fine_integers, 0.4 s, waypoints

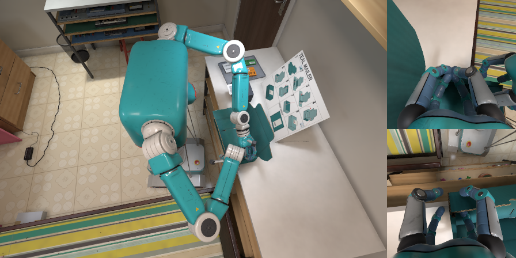R 331 -242 43, 4 11 -99, 61 78 12, 45, tips 0 -29 123, 29 0 123, 0 29 123, -29 0 123. L 429 -225 80, 28 -70 -66, -48 -69 53, 0, tips 0 8 122, 8 0 123, 0 -6 120, -6 0 121. Base. Camera 165 -542 1014, -1 46 -89, 100 0 -1
33127,-24195,4262,10116,29615,1889,4478,0,-2917,12300,2887,0,12295,0,2901,12318,-2916,0,12309,42874,-22465,8048,23177,-4781,5864,17,0,760,12220,805,0,12266,0,-596,12009,-572,0,12090,0,0,0

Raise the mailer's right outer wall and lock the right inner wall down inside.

33257,-24582,6937,9498,29409,2212,4513,0,-2927,12299,2852,0,12309,0,2983,12357,-2994,0,12348,42720,-22422,6789,23273,-4797,5770,0,0,432,11982,476,0,12095,0,-533,12039,-426,0,12057,3,-8,0
